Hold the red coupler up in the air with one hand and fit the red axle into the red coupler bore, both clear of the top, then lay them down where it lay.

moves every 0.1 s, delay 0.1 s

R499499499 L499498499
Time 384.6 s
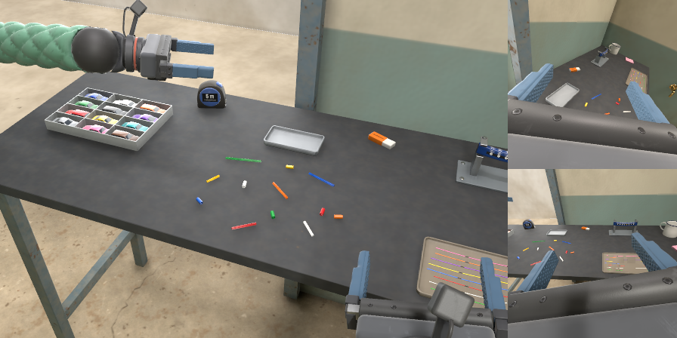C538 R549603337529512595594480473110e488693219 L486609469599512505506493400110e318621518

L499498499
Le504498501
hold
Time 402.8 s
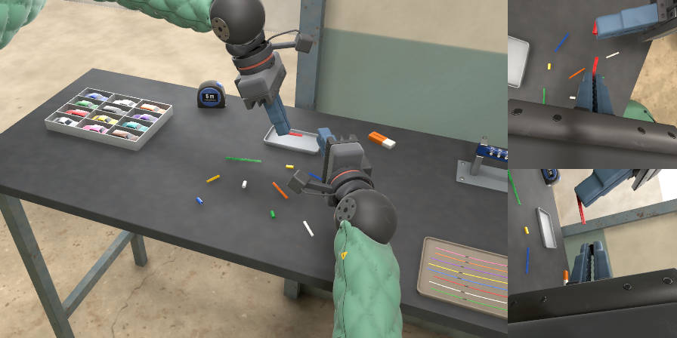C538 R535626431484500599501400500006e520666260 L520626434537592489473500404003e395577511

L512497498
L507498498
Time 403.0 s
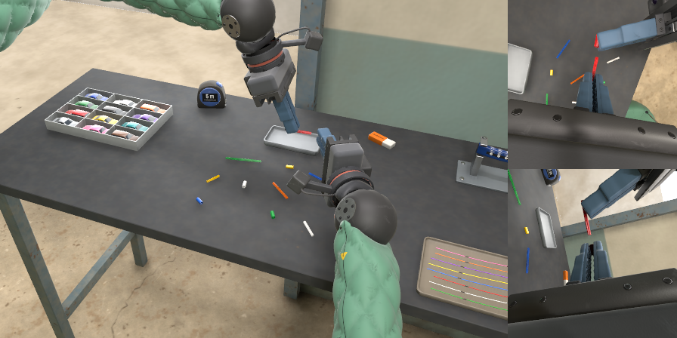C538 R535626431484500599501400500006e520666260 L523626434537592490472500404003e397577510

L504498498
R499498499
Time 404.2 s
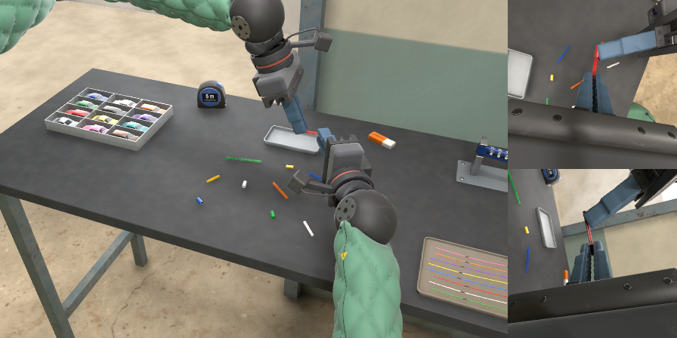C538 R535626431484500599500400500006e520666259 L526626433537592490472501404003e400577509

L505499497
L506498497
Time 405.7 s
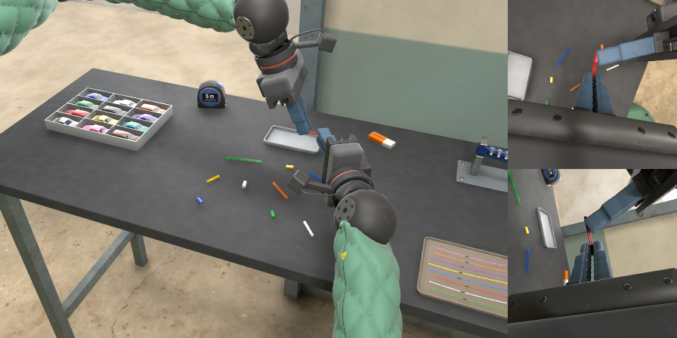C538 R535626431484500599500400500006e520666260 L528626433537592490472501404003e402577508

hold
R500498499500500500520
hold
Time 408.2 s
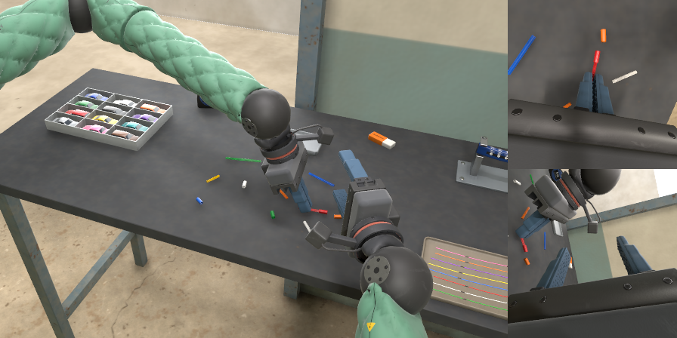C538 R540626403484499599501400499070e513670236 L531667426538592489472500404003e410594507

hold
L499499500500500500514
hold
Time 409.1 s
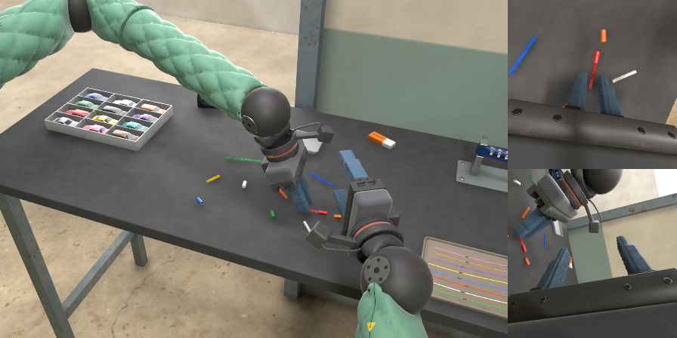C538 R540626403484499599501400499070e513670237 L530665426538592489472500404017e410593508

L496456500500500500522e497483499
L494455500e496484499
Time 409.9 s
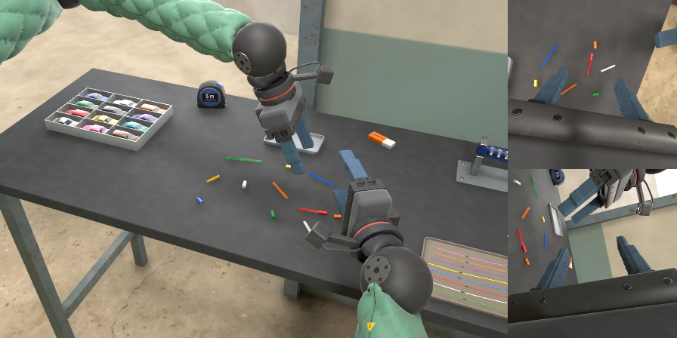C538 R540626403484499599501400499070e513670237 L528637427538592489472500404070e405581508

hold
hold
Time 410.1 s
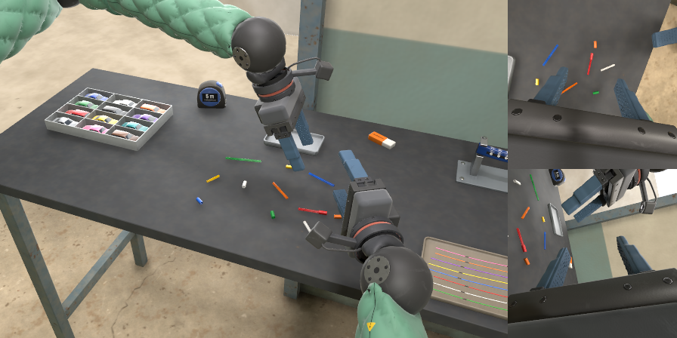C538 R540626403484499599501400499070e513670237 L527636427538592489472500404070e404580508

hold
hold
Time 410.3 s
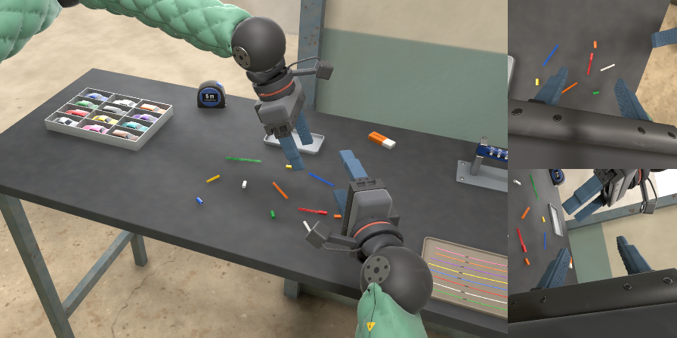C538 R540626403484499599501400499070e513670237 L527635427538592489472500404070e404580508

hold
hold
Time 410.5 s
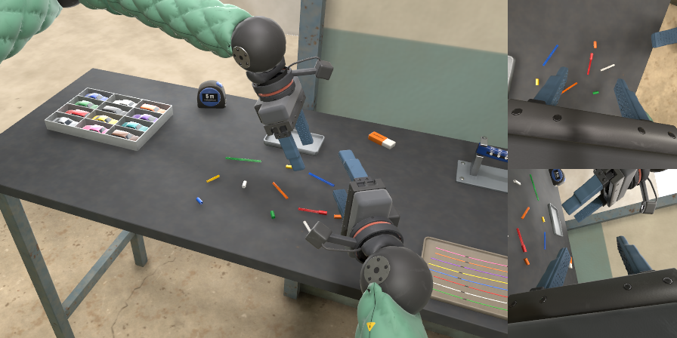C538 R540626403484499599501400499070e513670237 L527635427538592489472500404070e404580508

hold
hold
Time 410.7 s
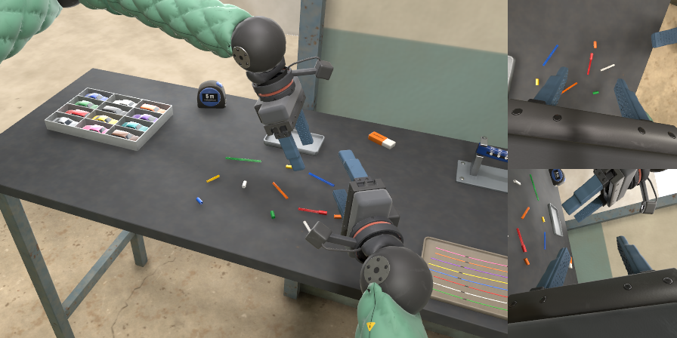C538 R540626403484499599501400499070e513670237 L527635427538592489472500404070e404580508

hold
hold
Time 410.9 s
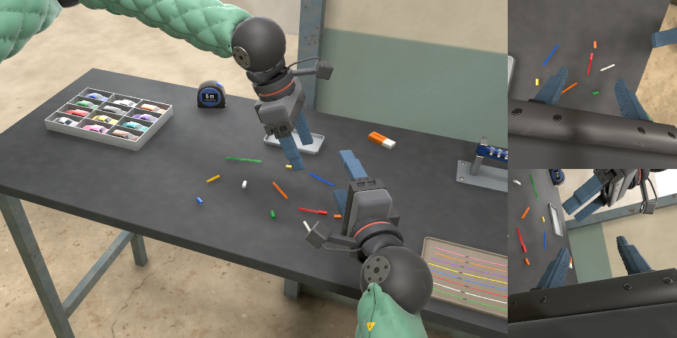C538 R540626403484499599501400499070e513670237 L527635427538592489472500404070e404580508

done
